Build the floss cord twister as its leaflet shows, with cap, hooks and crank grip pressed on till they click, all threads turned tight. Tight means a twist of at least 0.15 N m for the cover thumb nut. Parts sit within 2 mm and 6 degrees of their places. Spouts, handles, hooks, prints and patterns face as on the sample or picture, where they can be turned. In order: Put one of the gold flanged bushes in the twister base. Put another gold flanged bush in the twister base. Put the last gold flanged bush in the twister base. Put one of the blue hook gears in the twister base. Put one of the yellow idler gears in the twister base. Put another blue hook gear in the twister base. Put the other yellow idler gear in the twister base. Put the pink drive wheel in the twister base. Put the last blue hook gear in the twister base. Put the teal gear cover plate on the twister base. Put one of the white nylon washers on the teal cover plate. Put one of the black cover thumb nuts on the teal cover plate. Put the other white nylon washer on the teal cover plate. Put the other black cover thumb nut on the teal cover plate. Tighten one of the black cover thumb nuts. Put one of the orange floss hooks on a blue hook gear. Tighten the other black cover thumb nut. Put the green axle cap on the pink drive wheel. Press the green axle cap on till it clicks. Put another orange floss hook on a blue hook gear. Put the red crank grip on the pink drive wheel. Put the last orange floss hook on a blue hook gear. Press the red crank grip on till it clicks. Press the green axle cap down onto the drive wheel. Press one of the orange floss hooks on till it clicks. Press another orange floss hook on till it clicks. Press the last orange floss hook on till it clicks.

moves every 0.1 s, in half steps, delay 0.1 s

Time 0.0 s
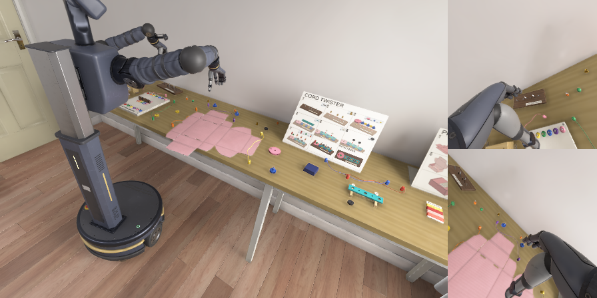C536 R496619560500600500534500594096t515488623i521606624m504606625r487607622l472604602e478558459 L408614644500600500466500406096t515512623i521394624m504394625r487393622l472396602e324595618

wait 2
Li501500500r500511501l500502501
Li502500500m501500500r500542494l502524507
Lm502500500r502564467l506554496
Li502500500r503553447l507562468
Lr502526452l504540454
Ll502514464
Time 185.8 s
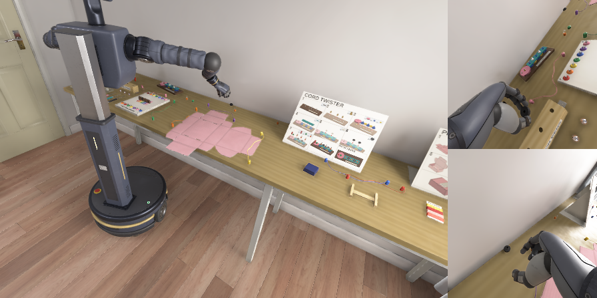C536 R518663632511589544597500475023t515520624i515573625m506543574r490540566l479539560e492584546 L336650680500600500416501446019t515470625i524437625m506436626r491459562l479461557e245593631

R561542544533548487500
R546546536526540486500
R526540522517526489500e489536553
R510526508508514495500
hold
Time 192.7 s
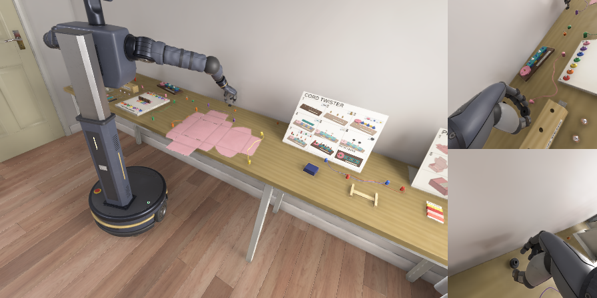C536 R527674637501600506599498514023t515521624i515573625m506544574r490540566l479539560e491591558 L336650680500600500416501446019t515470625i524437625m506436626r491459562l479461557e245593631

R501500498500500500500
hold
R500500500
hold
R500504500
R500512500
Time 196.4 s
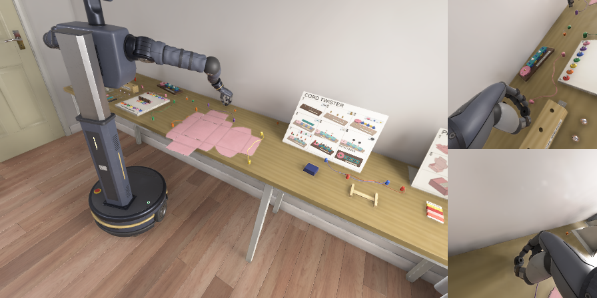C536 R518675631502600506599497514010t515530624i515565625m506543568r490541561l478540555e492589553 L336650680500600500416501446019t515470625i524437625m506436626r491459562l479461557e245593631

hold
hold
hold
R500492500
R498482499
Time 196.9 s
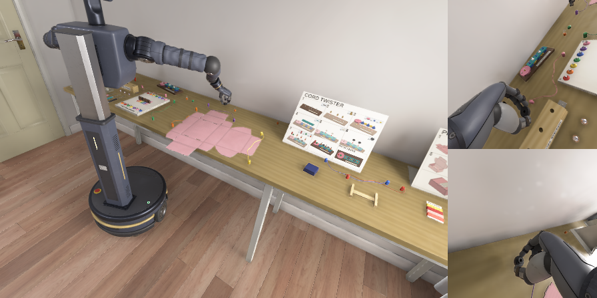C536 R517675631502600506599498514010t515530624i515565625m506543568r490541561l478540555e492589553 L337651680500600500416501446019t515470625i524437625m506436626r491459562l479461557e245593631

R500468500
R493458502
R465456515e502486501
R433460526e500496517
R404470539e498508535
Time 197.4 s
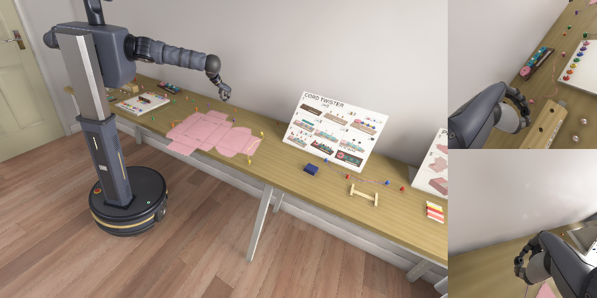C536 R512665633502600506599498514010t515530624i515565625m506543568r490541561l478540555e492586553 L337650680500600500416501446019t515470625i524437625m506436626r491459562l479461557e245593631

R390480544e494518551
R384488547497500501500e490520567
R385490545
R385492545
R383496544
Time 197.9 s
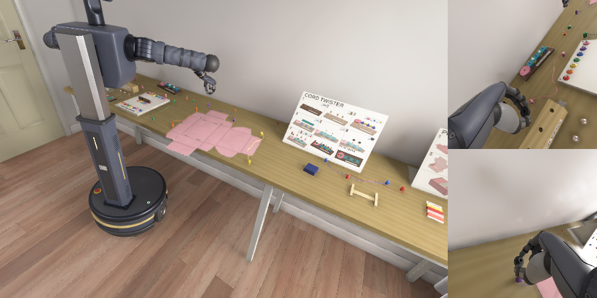C536 R483661644501600505599498514010t515530624i515565625m506543568r490541561l478540555e489592569 L337651680500600500416500446019t515470625i524437625m506436626r491459562l479461557e245593631

R383498546
R384500547
R385502545e449526590
R385504545e441524589
R385506545e434526586
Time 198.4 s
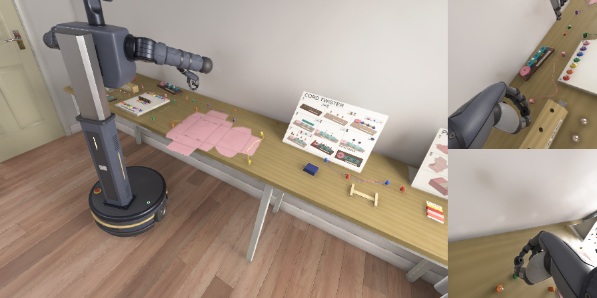C536 R452660656501600505599498514010t515530624i515565625m506543568r490541561l478540555e476600593 L336650680500600500416500446019t515470625i524437625m506436626r491459562l479461557e245593631

R385510545e425530581
R388516544e418528576
R398526539e419528564
R431540525e439528539
R465546513e464524516
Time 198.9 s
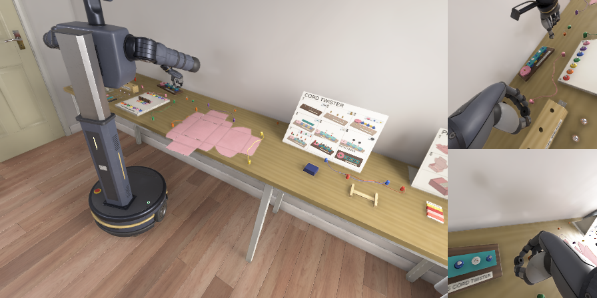C536 R423665667501600505599498514010t515530624i515565625m506543568r490541561l478540555e456608610 L336651680500600500416501446019t515470625i524437625m506436626r491459562l479461557e245593631

R490540505
R499528502
R500514500
hold
hold
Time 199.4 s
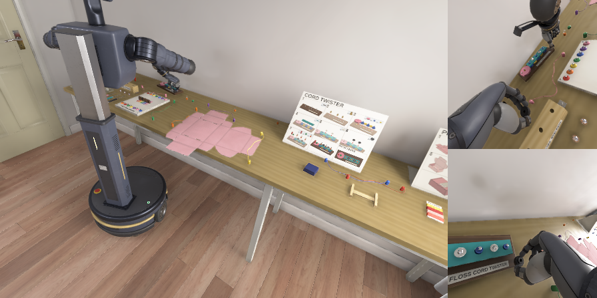C536 R421673668501600505599498514010t515530624i515565625m506543568r490541561l478540555e454611610 L337650680500600500416501446019t515470625i524437625m506436626r491459562l479461557e245593631

hold
R503508499
R503516499
R501516498
R500510500
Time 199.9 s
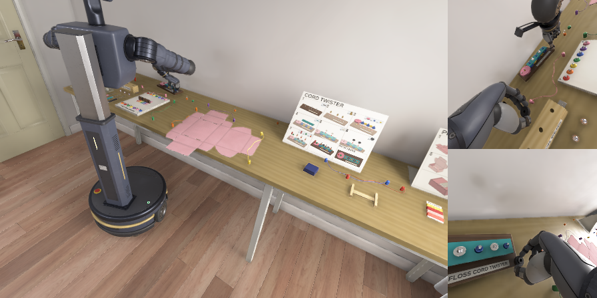C536 R421675668501600505599498514010t515530624i515565625m506543568r490541561l478540555e454612610 L336651680500600500416501446019t515470625i524437625m506436626r491459562l479461557e245593631

R500506500
hold
hold
Rt500502500i500498500
Rt500501500i500500501
Rt500498500i500502500
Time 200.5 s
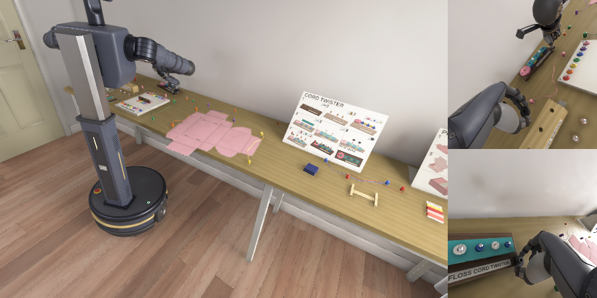C536 R421676668501600505599498514010t515529624i515566626m506543568r490541561l478540555e454612610 L336651680500600500416501446019t515470625i524437625m506436626r491459562l479461557e245593631

Rt500497500i500502500
R500500500t500495500i500503499
Ri500504500r500500501
Rt500497500m500500502r500500502l500500502
Ri500502500m500499503
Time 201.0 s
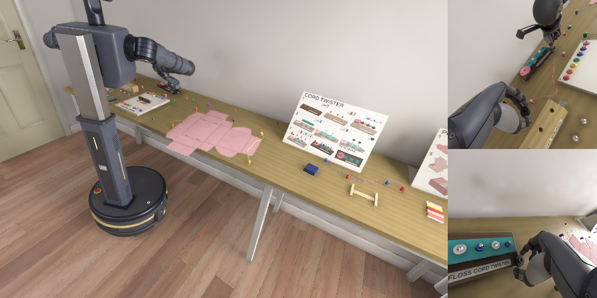C536 R421676668501600505599498514017t514525624i515570626m506543569r490541562l478540556e453612610 L336651680500600500416501446019t515470625i524437625m506436626r491459562l479461557e245593631

Rt501499500m500500505r500500502
Rt501499500m500500502r500500502l500500502
Rm500500502
Rm500501502r500500502
R501500498506500500500r500499501
R501500498515500501500m500501501
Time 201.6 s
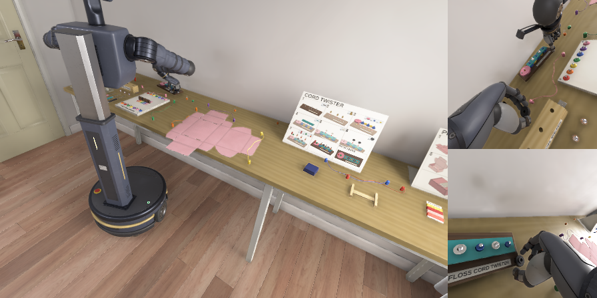C536 R421676668501600505599498514019t515524624i515571626m506543574r490541565l478540559e454612610 L336651680500600500416501446019t515470625i524437625m506436626r491459562l479461557e245593631

R500502494522498504500r500499501l501499501
R501502492532496506500
R503502493538496508500
R502504494538498508500e530506466
R502504494538498508500
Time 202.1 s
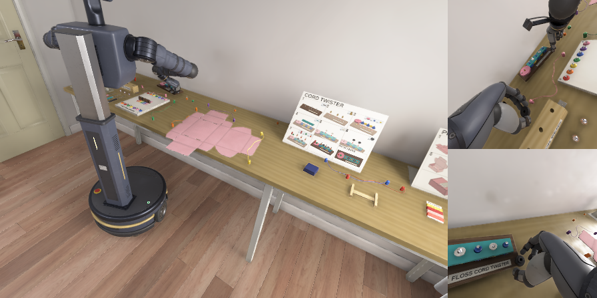C536 R421677668496595531599499516019t515523624i515571626m506544574r490540566l479539560e461615602 L336650680500600500416501446019t515470625i524437625m506436626r491459562l479461557e245593631

R500504494538496506500
R501506492538496508500e517532453
R501508492538496508500e513546441
R502506494536498507500e507548441
R501504496530498507500e501538451
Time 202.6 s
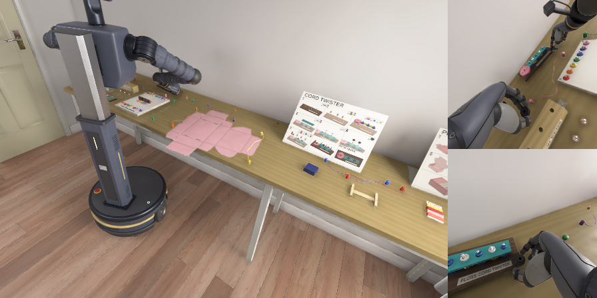C536 R421678667489579561598500518019t515523624i515571626m506544574r490540566l479539560e465623589 L336651680500600500416501446019t515470625i524437625m506436626r491459562l479461557e245593631

R501502498518498504500
R501502498508500501500
hold
hold
hold
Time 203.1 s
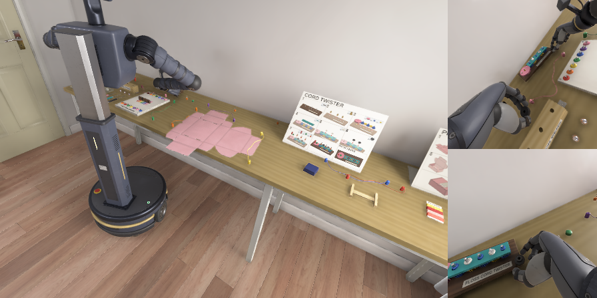C536 R421678667487571569598500519019t515523624i515571626m506544574r490540566l479539560e465626585 L336651680500600500416501446019t515470625i524437625m506436626r491459562l479461557e245593631

Rt500504500i500495500e498508493
hold
Ri500494500e497510490
R500498500t500503500i500494500
Rt500503500i500495500
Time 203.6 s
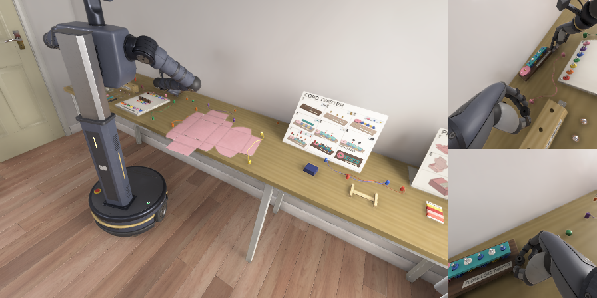C536 R421678667487571569598500519013t515527624i515566626m506544574r490540566l479539560e465627584 L336650680500600500416501446019t515470625i524437625m506436626r491459562l479461557e245593631

Rt500503500i500499499
Rt500501500i501496499
Rt500504499i501492498m500500497r500500498l500501498
Rr500500497l500500497
Rt500505499m500500497
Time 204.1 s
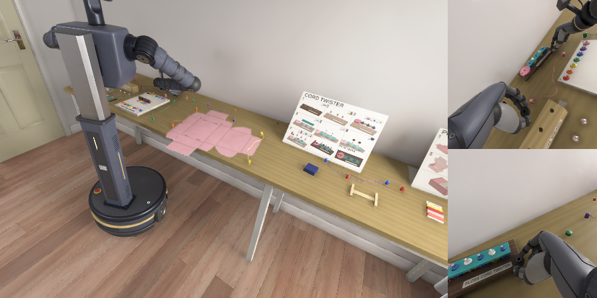C536 R421677667487571569598500519011t515528624i515563626m506544572r490540565l479540558e465627584 L336650680500600500416501446019t515470625i524437625m506436626r491459562l479461557e245593631

Rt500506499m500500497r500500497l500500498
Rm500500497r500500497l501501498
Rm500500497l501501498
hold
Rt501506499m500500498r499501498l500501498
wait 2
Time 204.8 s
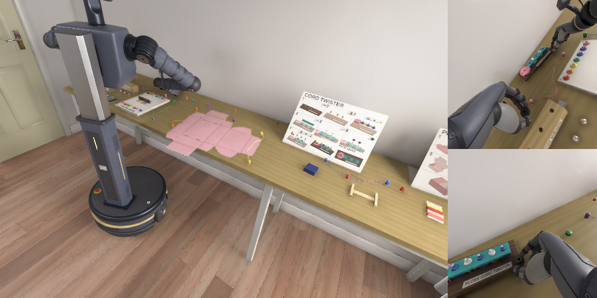C536 R421677667487571569598500519011t515528625i515563626m506544567r490541560l479541554e465627584 L336650680500600500416501446019t515470625i524437625m506436626r491459562l479461557e245593631

R498498499
R500492500e499506491
R500484500e500508489
R500480500e502506490
R500486500e500504494
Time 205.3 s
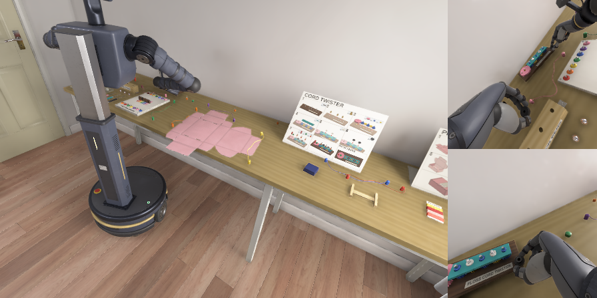C536 R421675667487571569598500519011t515528625i515563626m506544567r490541559l479541553e465628582 L336651680500600500416501446019t515470625i524437625m506436626r491459562l479461557e245593631

hold
hold
R500494500
R500484500e500504494
R502470501e500506489
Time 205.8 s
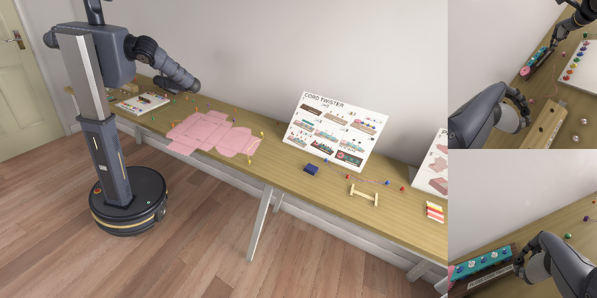C536 R421672667487571569598500519011t515528625i515563626m506544567r490541559l479541553e465629581 L336651680500600500416501446019t515470625i524437625m506436626r491459562l479461557e245593631

R505462498494498498500e507496494
R523458496476492495500e523470506
R545460493457486490500
R566466490445484486500
R578476484444482485500e543432510
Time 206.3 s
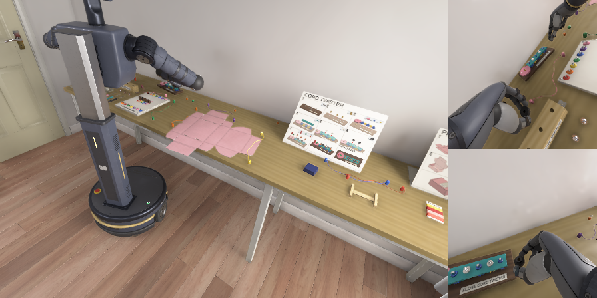C536 R429663665487587547596500527011t515528625i515563626m506544567r490541559l479541553e471621582 L336651680500600500416501446019t515470625i524437625m506436626r491459562l479461557e245593631

R586484481444482484500e540432506
R591490480446484480500e530442505
R588494482446484480500
R588498482448482479500
R589502480449482477500
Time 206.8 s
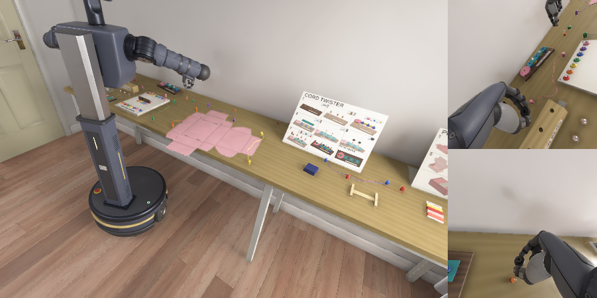C536 R453661658501600498591500542011t515528625i515563626m506544567r490541559l479541553e479607584 L336650680500600500416501446019t515470625i524437625m506436626r491459562l479461557e245593631

R587506479450484475500
R584512480450484473500
R582518481451482471500e494486523
R575526483450482469500e488492527
R564534483454482468500
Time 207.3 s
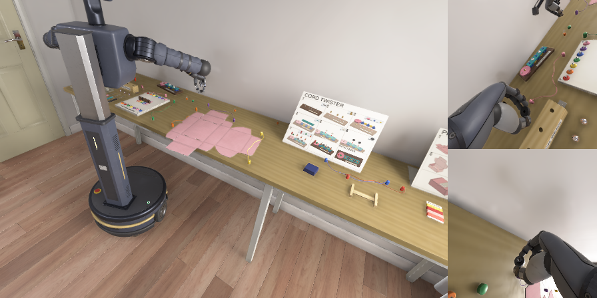C536 R477665651528585456583501555011t515528625i515563626m506544567r490541559l479541553e478603588 L336650680500600500416501446019t515470625i524437625m506436626r491459562l479461557e245593631

R540544489465486474500
R521548495477490481500
R505540498
R501526498497498497500
R500512500
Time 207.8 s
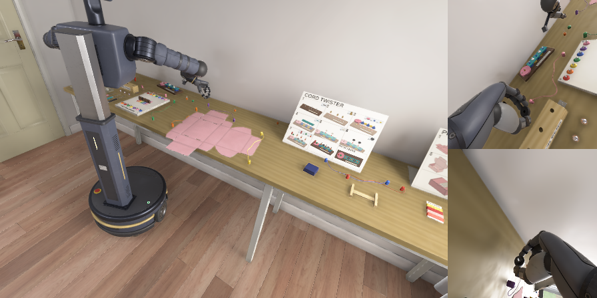C536 R483674649543571444579500561011t515528625i515563626m506544567r490541559l479541553e473607593 L336651680500600500416501446019t515470625i524437625m506436626r491459562l479461557e245593631

hold
hold
hold
R500510500
R500520500
R498522499
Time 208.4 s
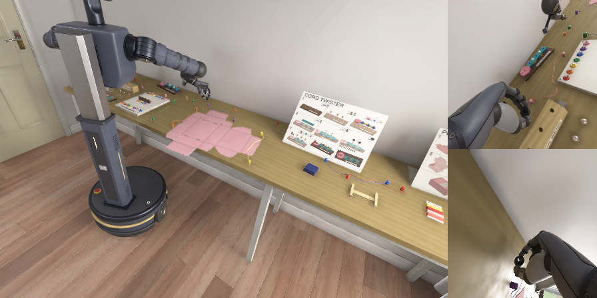C536 R483677649544571444579500562011t515528625i515563626m506544567r490541559l479541553e472609593 L336651680500600500416501446019t515470625i524437625m506436626r491459562l479461557e245593631

R500518500
R500510500
hold
hold
Rt501505499i500496499r500501500
Rt500502500i500499500
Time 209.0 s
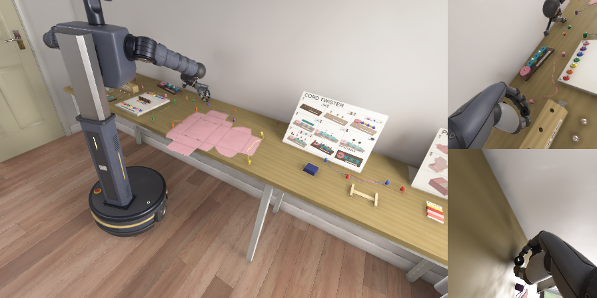C536 R483679649544571444579500562011t515528625i515563626m506544567r490541559l479541553e471610594 L336651680500600500416501446019t515470625i524437625m506436626r491459562l479461557e245593631

Rt500499500i500501500r500499500
Rt500498500i500502500r500499500
Rt500496500i500503500
Rt500495500i500504500
Rt500497500i500505500m500500502r500500502l500499502
